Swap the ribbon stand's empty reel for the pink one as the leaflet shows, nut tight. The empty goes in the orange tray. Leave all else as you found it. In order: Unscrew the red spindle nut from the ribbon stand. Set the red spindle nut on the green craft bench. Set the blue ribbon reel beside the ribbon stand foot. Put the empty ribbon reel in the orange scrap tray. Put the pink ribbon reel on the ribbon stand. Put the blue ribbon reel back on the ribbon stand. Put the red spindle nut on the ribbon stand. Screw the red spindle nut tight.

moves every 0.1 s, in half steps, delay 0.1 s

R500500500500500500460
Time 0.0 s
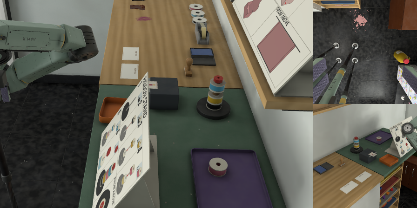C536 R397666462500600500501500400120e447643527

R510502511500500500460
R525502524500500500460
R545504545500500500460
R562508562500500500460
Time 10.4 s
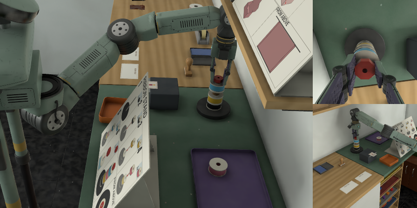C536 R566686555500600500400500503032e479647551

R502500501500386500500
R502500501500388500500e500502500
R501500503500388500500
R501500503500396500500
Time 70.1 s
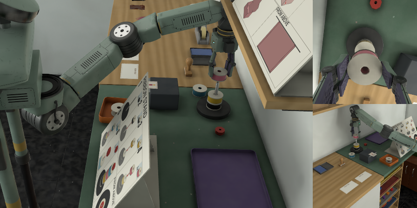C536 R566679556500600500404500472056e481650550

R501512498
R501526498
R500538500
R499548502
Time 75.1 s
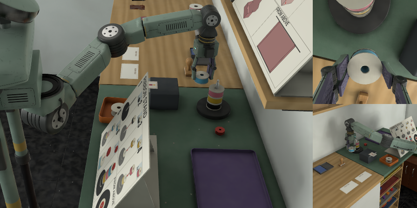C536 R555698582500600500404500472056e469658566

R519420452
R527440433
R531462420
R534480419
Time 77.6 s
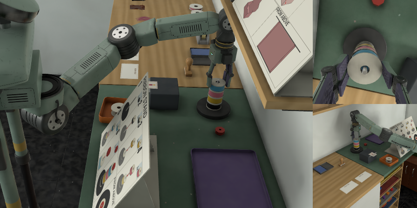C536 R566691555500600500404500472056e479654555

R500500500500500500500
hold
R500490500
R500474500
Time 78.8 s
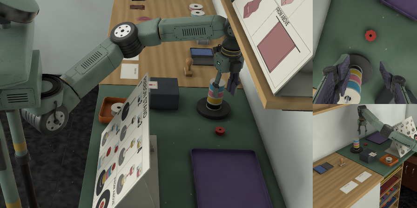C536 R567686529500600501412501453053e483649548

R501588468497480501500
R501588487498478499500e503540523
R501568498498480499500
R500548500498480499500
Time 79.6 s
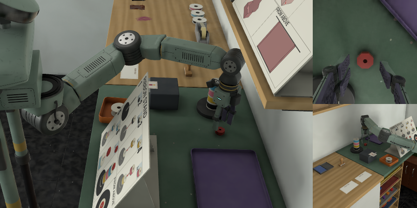C536 R568711520500600500427500431054e484659553

R500510500
R498522499
R500530500
R500532500500500500460
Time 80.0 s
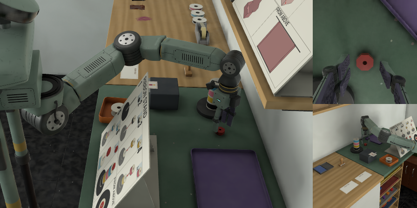C536 R568713520500600500427500431053e484660553

R500526500500500500460
R500518500500500500460
R500508500500500500460
R500502500500500500460
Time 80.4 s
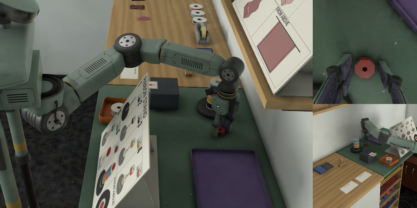C536 R568719520500600500427500431042e484662554

R500500500500500500466
hold
hold
hold
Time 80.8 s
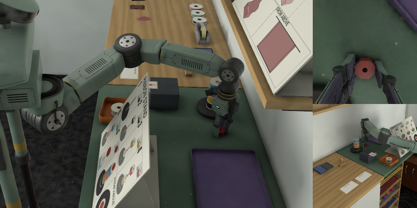C536 R568719520500600500427500431033e484662554

R500480500
R500456500500498500500
R500428500500492500500
R499408502500484500500
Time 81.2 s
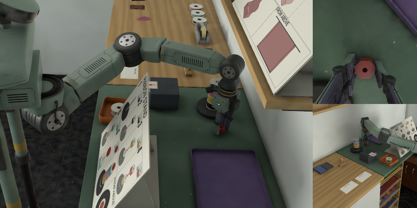C536 R568714520500600500428500431032e484660553

R500398511500482500500
R498400523500480500500
R497408547500480500500
R497426566502480501500
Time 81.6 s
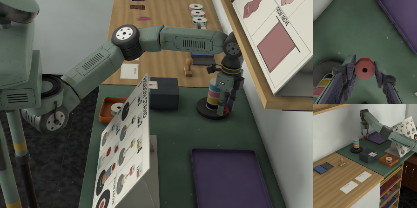C536 R568693523500600500437500422032e483651549

R496446588502480501500
R496468599500480500500
R496486599500480500500
R496496588502480501500
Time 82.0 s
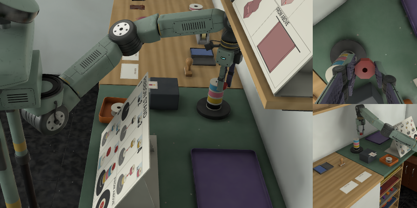C536 R567681541500600500450500413032e481647548

R498504565502480501500
R499510537502482501500
R499510517
R500504504501496498500
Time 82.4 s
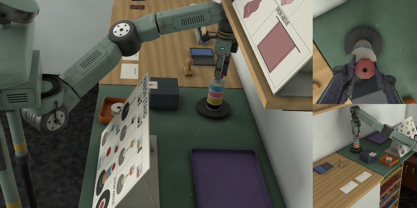C536 R566681555500600500463500407032e481648549

hold
R500498500500500500500
hold
hold
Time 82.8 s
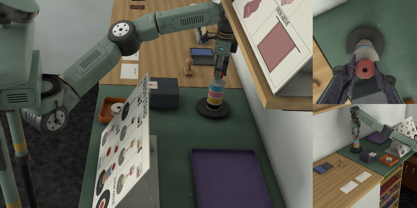C536 R566682556500600500465500406032e480648550

R500506500
R501512498
R500516500
R500518500
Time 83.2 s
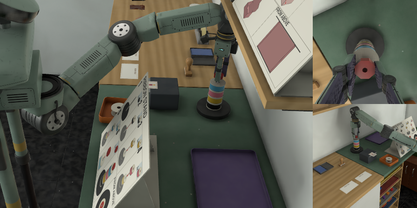C536 R566683555500600500465500407032e480649550

hold
R500504500
hold
hold
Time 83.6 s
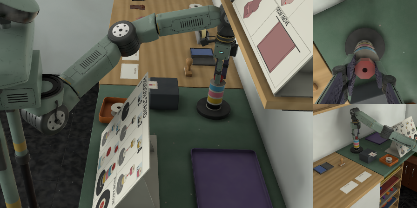C536 R566685555500600500464500407032e480650552

R500502500500548500500
R500502500500596500500
R500502500500616500500
R500502500500616500500
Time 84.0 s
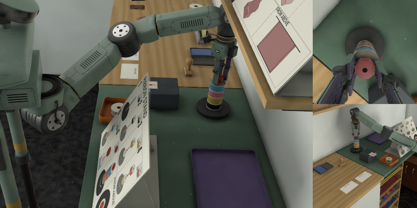C536 R566685555500600500427500432032e480650552

R500502500500616500500
R500502500500616500500
R500502500500616500500
R500502500500614500500
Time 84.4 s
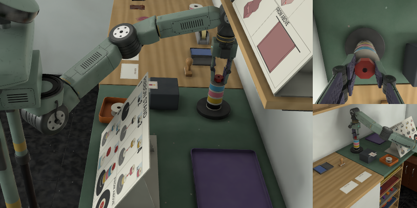C536 R566685555500600500401500512032e480652552

R502502501500616500500
R502502501500616500500
R502502501500614500500
R502502501500614500500
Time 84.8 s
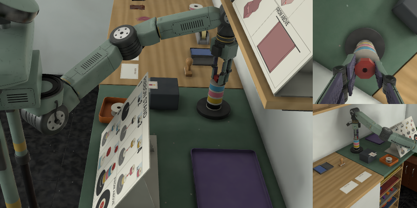C536 R566685555500600500444500583032e481654553

R502502501500618500500
R502502501500618500500
R502502501498616499500
R502502501500614500500
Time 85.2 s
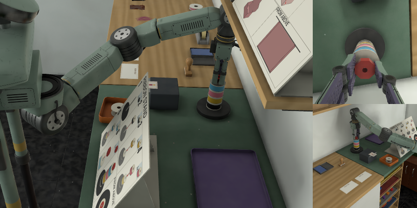C536 R566685555500600500527500596032e481655553

R503502499500618500500
R503502499498614499500
R501502498500616500500
R501502498500614500500
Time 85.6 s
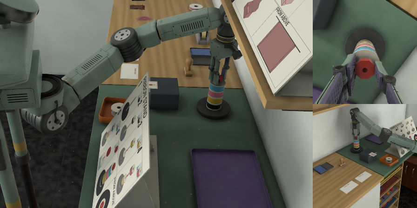C536 R566685556500600500591500541032e482656554

R501502498500616500500
R501502498500614500500
R501502498500616500500
R501502498500616500500
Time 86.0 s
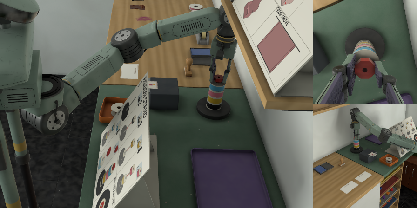C536 R566685556500600500591500458032e482657554

R500502500500618500500
R500502500500610500500
R500502500500566500500
R500502500500524500500
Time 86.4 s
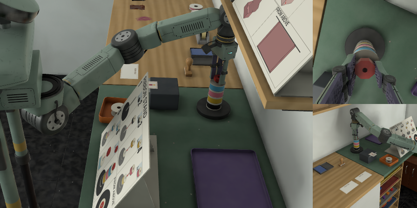C536 R566685555500600500532500405032e482658554

hold
hold
R500502500500498500513
hold
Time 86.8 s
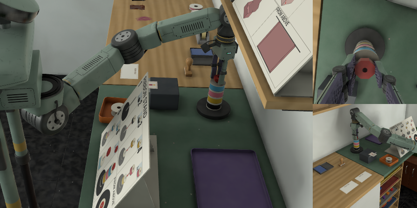C536 R566685555500600500527500404032e482658554

hold
hold
hold
hold
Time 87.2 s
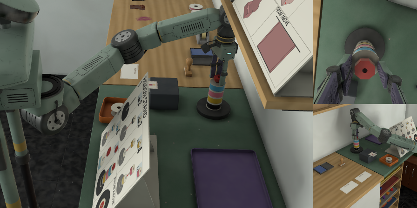C536 R566686555500600500528500404045e482658554

R500500500500492500500
R500500500500452500500
R500500500500408500500
R500500500500388500500
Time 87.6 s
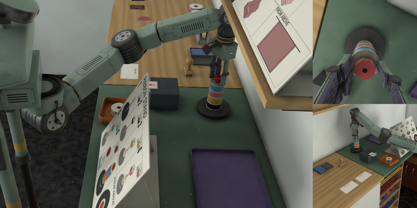C536 R566686555500600500551500414045e482658554

R500500500500386500500
R500500500500384500500
R500500500500382500500
R500500500498384499500
